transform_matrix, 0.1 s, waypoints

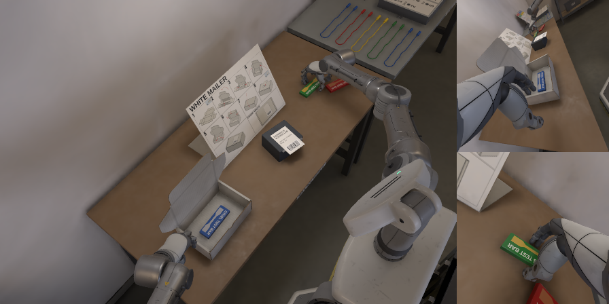R 609 -771 16, 1 0 -100, 99 -14 1, 60, tips 12 13 134, 26 89 135, 7 89 135, -11 44 71. L 529 186 162, 1 -6 -100, -32 95 -6, 62, tips 12 -12 134, 26 -90 136, 7 -90 136, -11 -43 71. Base. Camera 96 428 1376, 37 -43 -82, -81 -58 -7
right matrix: 0.141 0.990 0.006 0.609 0.990 -0.141 -0.002 -0.771 -0.001 0.006 -1.000 0.016; gripper: 0.060; thumb: 0.012 0.013 0.134; index: 0.026 0.089 0.135; middle: 0.007 0.089 0.135; ring: -0.011 0.044 0.071
left matrix: -0.948 -0.318 0.014 0.529 -0.319 0.946 -0.061 0.186 0.006 -0.062 -0.998 0.162; gripper: 0.062; thumb: 0.012 -0.012 0.134; index: 0.026 -0.090 0.136; middle: 0.007 -0.090 0.136; ring: -0.011 -0.043 0.071
base: 0.000 0.000 0.000

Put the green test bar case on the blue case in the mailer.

right matrix: 0.141 0.990 0.006 0.609 0.990 -0.141 -0.002 -0.772 -0.001 0.006 -1.000 0.016; gripper: 0.036; thumb: 0.015 0.026 0.134; index: 0.026 0.076 0.135; middle: 0.007 0.076 0.135; ring: -0.011 0.044 0.070
left matrix: -0.948 -0.318 0.014 0.528 -0.319 0.946 -0.062 0.187 0.006 -0.063 -0.998 0.162; gripper: 0.063; ring: -0.011 -0.044 0.070
